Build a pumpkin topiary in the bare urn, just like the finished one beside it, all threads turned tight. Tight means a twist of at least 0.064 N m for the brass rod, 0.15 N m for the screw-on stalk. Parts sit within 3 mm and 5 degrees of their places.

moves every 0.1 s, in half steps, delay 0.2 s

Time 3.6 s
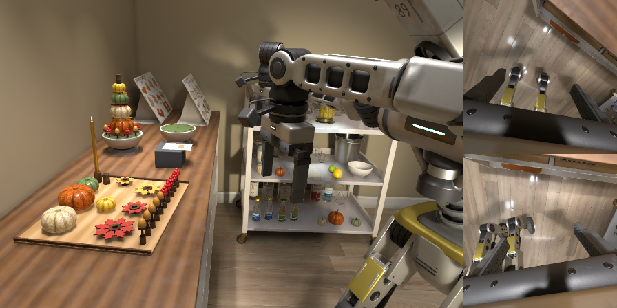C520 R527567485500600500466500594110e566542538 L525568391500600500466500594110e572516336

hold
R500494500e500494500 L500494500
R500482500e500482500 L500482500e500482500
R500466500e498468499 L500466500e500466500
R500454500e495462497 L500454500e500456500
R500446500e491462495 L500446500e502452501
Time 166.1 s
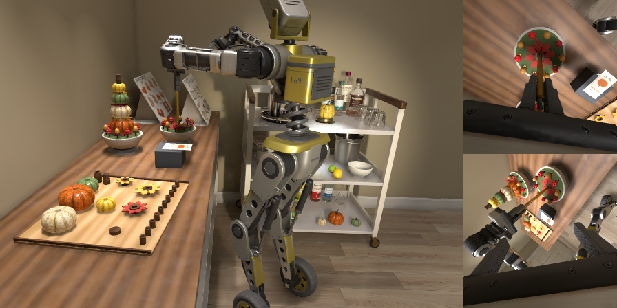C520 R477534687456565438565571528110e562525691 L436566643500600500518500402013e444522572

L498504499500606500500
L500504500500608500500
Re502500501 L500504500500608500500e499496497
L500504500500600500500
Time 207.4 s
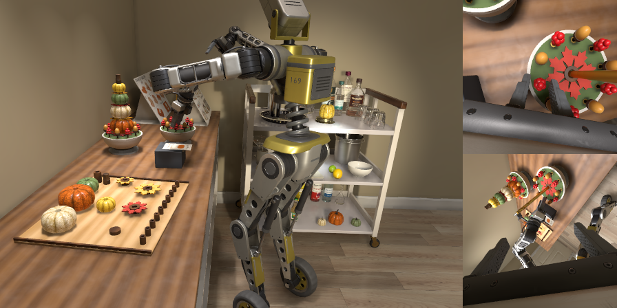C520 R477534687456565438565571528110e561526690 L435601626465591520541496591032e440540545

L463478432497472505500
L455496414497472505500e501484431
L453504403498476503500e506480422
L451506402498480503500
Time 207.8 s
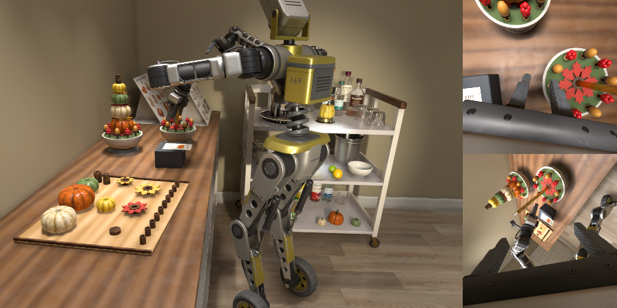C520 R477534687456565438565571528110e561526690 L428594613459590512525499597032e439536536

L453506403498482503500
L453508403500482504500
L453508403500482504500
L455508402498478503500
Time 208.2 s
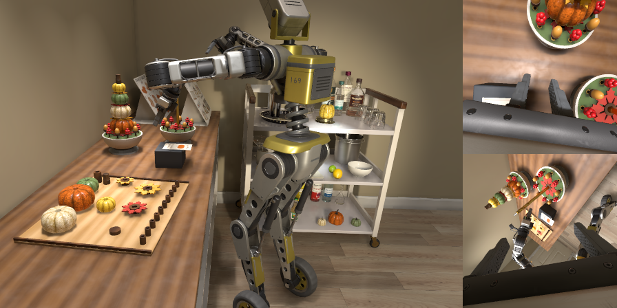C520 R477535687456565438565571528110e561526690 L418596591455589505511500599032e443533517

L455508402497476505500
L456510400497476505500
L460510398497476505500
L463508397497474505500
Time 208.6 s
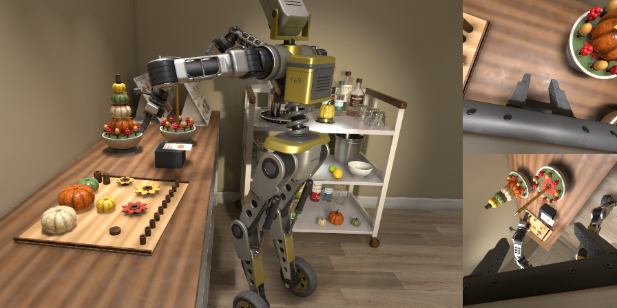C520 R477535687456565438565571528110e561526690 L408598569452588495493502600032e449530504

L466508396499474506513
L467510397500474504500
L468508396498476503511
L471508395497476505500
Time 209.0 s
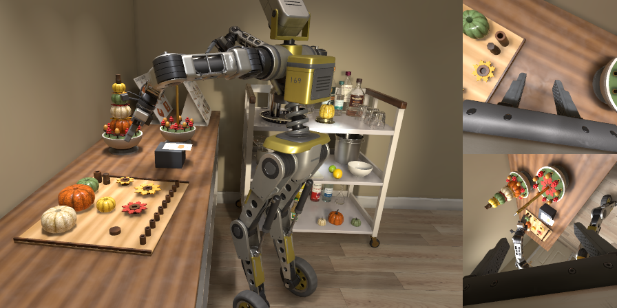C520 R477534687456565438565571528110e561526690 L400600546451586485474502597045e456526494

L474508394497474505511
L477508394499474506500
L479510393499476506507
Re501500498 L481510394498480503500e523492481
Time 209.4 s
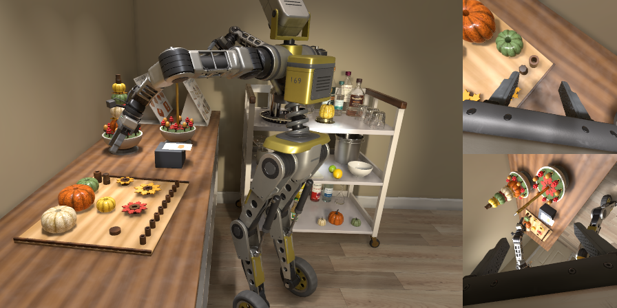C520 R477534687456565438565571528110e561526690 L394601523451583474456502590068e462522488

L480508396498482503508e520496482
L481508394498484503500
L483510395498484503511
L484514396498480503500
